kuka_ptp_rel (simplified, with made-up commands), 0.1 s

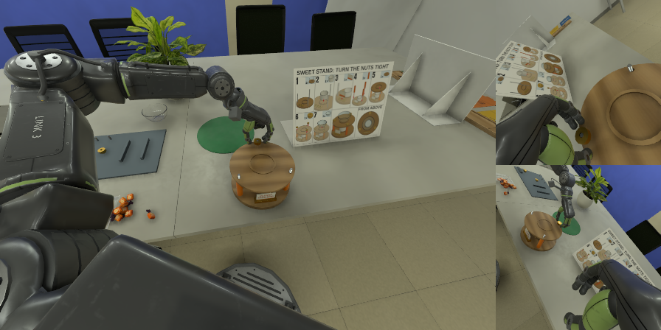R joints 130 67 -98 89 -54 89 151, 423 -319 345, -2 -2 -100, 51 86 -2, 36, tips 15 21 125, 23 72 125, 6 73 125, -10 40 66, -22 39 60. L joints 110 48 -113 101 107 -43 -9, 506 143 129, 0 1 -100, -57 82 1, 38, tips 15 -21 124, 24 -73 125, 6 -73 125, -10 -40 66, -21 -39 59. Torso joints 296. Base. Head 20 50. Camera 93 26 510, 60 22 -77, 34 -94 0

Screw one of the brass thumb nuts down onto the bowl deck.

R: GRIP(36.2)
L: PTP_REL {A1 2.16, A2 -0.76, A3 -2.40, A4 2.55, A5 -7.74, A6 0.09, A7 14.19}
L: GRIP(37.9)
